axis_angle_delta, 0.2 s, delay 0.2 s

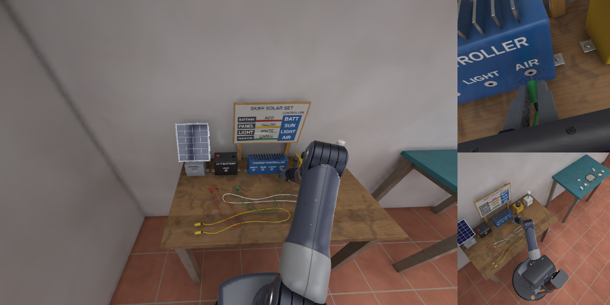R 688 -230 53, 75 -2 -66, -2 -100 1, 13. Base. Camera 27 148 754, 78 -4 -62, -5 -100 0

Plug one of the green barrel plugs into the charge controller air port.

position: 1.0 -0.1 0.0; gripper: 0.0
